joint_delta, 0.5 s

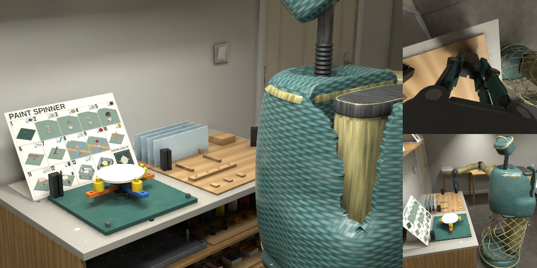R joints 100 81 80 124 91 89 -22, 566 -429 74, -1 0 -100, -90 43 1, 31. Torso joints 613. Base. Camera -879 1062 731, 77 -57 -29, -60 -80 -1

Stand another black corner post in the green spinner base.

R517494508498517518500490 B500500500
